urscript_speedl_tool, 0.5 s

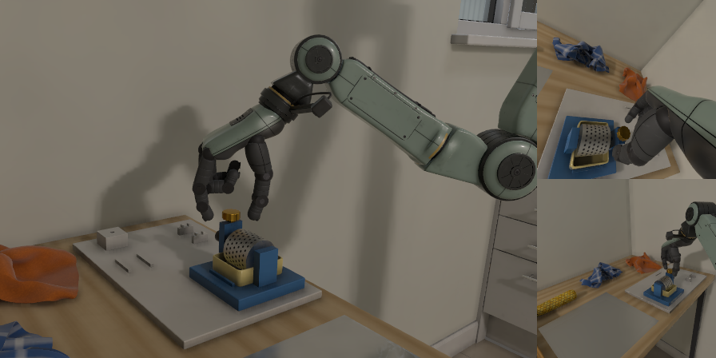R -47 261 777, 0 100 0, -99 0 -16, 33, tips 19 20 149, 20 90 150, 8 52 89, -13 48 80. Camera 378, 1 26 97, 100 -5 0

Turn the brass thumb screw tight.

speedl(in_tool([-0.001, -0.001, 0.000, 0.00, 0.00, 0.00]), a=5)
rq_move(200)
set_thumb([-0.001, 0.010, 0.000])
set_index([-0.001, -0.007, 0.000])
set_middle([0.000, 0.000, 0.000])
set_ring([0.000, 0.000, 0.000])
